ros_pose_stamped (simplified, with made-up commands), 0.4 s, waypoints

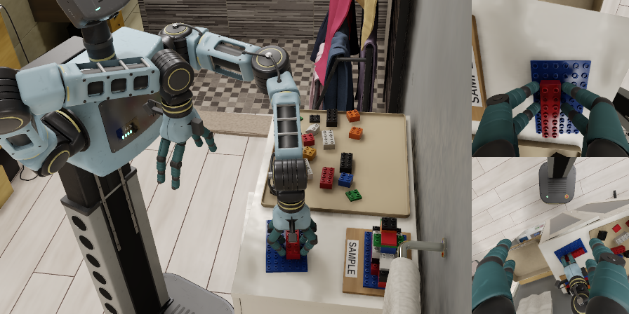R 339 -86 285, 0 0 -100, 0 100 0, 112, tips 19 -66 131, 19 66 131, -19 66 131, -19 -66 131. L 530 11 32, 1 0 -100, -86 -51 -1, 32, tips 18 24 130, 19 -24 130, -19 -24 130, -19 24 130. Base. Camera 984 -759 1062, -47 61 -64, 83 55 -8
right_pose: {position: {x: 0.3389, y: -0.0856, z: 0.2846}, orientation: {x: 0.000, y: -1.000, z: 0.000, w: 0.001}}
right_gripper: {position: 0.1117}
right_thumb: {thumb_x: 0.0186, thumb_y: -0.0658, thumb_z: 0.1312}
right_index: {index_x: 0.0186, index_y: 0.0657, index_z: 0.1312}
right_middle: {middle_x: -0.0186, middle_y: 0.0657, middle_z: 0.1312}
right_ring: {ring_x: -0.0186, ring_y: -0.0657, ring_z: 0.1312}
left_pose: {position: {x: 0.5300, y: 0.0111, z: 0.0319}, orientation: {x: -0.869, y: 0.495, z: -0.002, w: 0.003}}
left_gripper: {position: 0.0318}
left_thumb: {thumb_x: 0.0183, thumb_y: 0.0241, thumb_z: 0.1299}
left_index: {index_x: 0.0186, index_y: -0.0239, index_z: 0.1304}
left_middle: {middle_x: -0.0186, middle_y: -0.0236, middle_z: 0.1304}
left_ring: {ring_x: -0.0186, ring_y: 0.0244, ring_z: 0.1302}
base: {forward: 0.0000, left: 0.0000, turn_left: 0.000}

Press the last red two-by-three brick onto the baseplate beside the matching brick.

right_pose: {position: {x: 0.3382, y: -0.0856, z: 0.2846}, orientation: {x: 0.000, y: -1.000, z: 0.000, w: 0.001}}
left_pose: {position: {x: 0.5129, y: 0.0334, z: 0.0678}, orientation: {x: -0.915, y: 0.402, z: 0.011, w: 0.011}}
left_gripper: {position: 0.0532}
left_thumb: {thumb_x: 0.0183, thumb_y: 0.0342, thumb_z: 0.1309}
left_index: {index_x: 0.0186, index_y: -0.0350, index_z: 0.1314}
left_middle: {middle_x: -0.0186, middle_y: -0.0350, middle_z: 0.1314}
left_ring: {ring_x: -0.0186, ring_y: 0.0356, ring_z: 0.1312}
base: {forward: 0.0000, left: -0.0001, turn_left: 0.000}
